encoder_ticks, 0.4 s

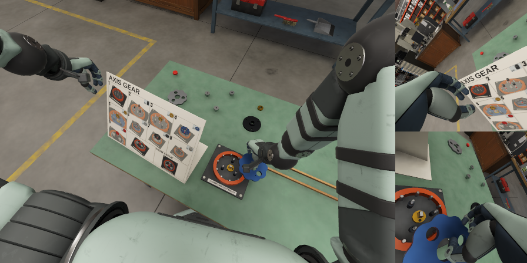R joints 130 -12 4 132 -9 31 -9, 389 -125 111, -14 -5 -99, 93 32 -15, 18, tips 14 17 92, 14 58 92, 5 38 53, -8 36 47. L joints 167 79 42 125 83 3 -39, 419 384 337, 0 0 -100, -99 -17 0, 18, tips 12 -23 105, 20 -54 105, 5 -54 105, -8 -34 55. Torso joints 800. Base. Head 12 60. Camera 120 17 716, 49 10 -87, 21 -98 0
3525,1917,2089,3552,1945,2404,1940,18,14,17,92,14,58,92,5,38,53,-8,36,47,3947,2946,2524,3469,2992,2087,1603,18,12,-23,105,20,-54,105,5,-54,105,-8,-34,55,800,0,0,2048,2184,2731

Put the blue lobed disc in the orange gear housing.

3483,1894,2300,3479,2215,2369,2154,3,14,33,83,16,45,87,5,38,53,-8,36,46,3945,2946,2523,3471,2990,2089,1605,18,12,-23,105,20,-55,105,5,-54,105,-8,-34,55,801,0,0,2048,2183,2731
